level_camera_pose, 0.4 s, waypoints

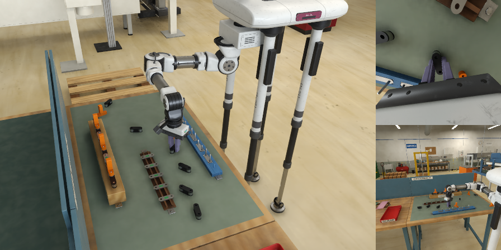R -50 865 1084, 0 100 0, -85 0 53, 17. Base. Camera 1738, 0 57 82, 100 -1 0
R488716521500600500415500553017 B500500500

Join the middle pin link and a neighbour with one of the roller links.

R495702533500600500401500514000
